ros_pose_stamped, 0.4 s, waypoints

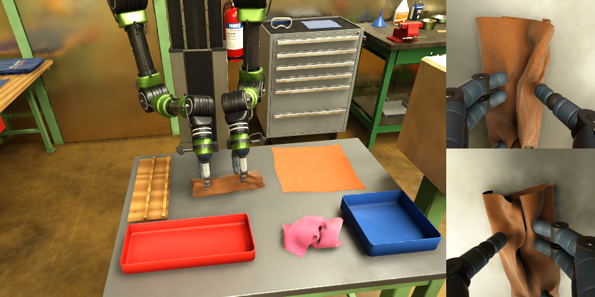R 501 59 896, 3 0 -100, -99 -16 -3, 30, tips 0 -24 146, 12 23 147, -12 23 147. L 478 173 897, 3 0 -100, 98 18 3, 30, tips 0 24 146, 12 -23 147, -12 -23 147. Base. Camera 1353 162 1560, -84 -4 -54, -3 100 -4
right_pose: {position: {x: 0.5014, y: 0.0592, z: 0.8960}, orientation: {x: -0.763, y: 0.646, z: -0.010, w: 0.012}}
right_gripper: {position: 0.0297}
right_thumb: {thumb_x: 0.0000, thumb_y: -0.0241, thumb_z: 0.1459}
right_index: {index_x: 0.0115, index_y: 0.0227, index_z: 0.1471}
right_middle: {middle_x: -0.0115, middle_y: 0.0226, middle_z: 0.1471}
left_pose: {position: {x: 0.4780, y: 0.1727, z: 0.8972}, orientation: {x: 0.639, y: 0.769, z: 0.011, w: 0.010}}
left_gripper: {position: 0.0304}
left_thumb: {thumb_x: 0.0000, thumb_y: 0.0242, thumb_z: 0.1457}
left_index: {index_x: 0.0115, index_y: -0.0233, index_z: 0.1466}
left_middle: {middle_x: -0.0115, middle_y: -0.0234, middle_z: 0.1467}
base: {forward: 0.0000, left: 0.0000, turn_left: 0.000}

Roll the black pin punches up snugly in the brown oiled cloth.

right_pose: {position: {x: 0.5035, y: 0.0555, z: 0.9143}, orientation: {x: -0.757, y: 0.651, z: -0.037, w: 0.046}}
right_gripper: {position: 0.0388}
right_thumb: {thumb_x: 0.0000, thumb_y: -0.0289, thumb_z: 0.1449}
right_index: {index_x: 0.0115, index_y: 0.0284, index_z: 0.1461}
right_middle: {middle_x: -0.0115, middle_y: 0.0283, middle_z: 0.1461}
left_pose: {position: {x: 0.4795, y: 0.1807, z: 0.9164}, orientation: {x: 0.643, y: 0.764, z: 0.047, w: 0.042}}
left_gripper: {position: 0.0398}
left_thumb: {thumb_x: 0.0000, thumb_y: 0.0291, thumb_z: 0.1457}
left_index: {index_x: 0.0115, index_y: -0.0282, index_z: 0.1467}
left_middle: {middle_x: -0.0115, middle_y: -0.0280, middle_z: 0.1468}
base: {forward: 0.0000, left: -0.0002, turn_left: 0.000}
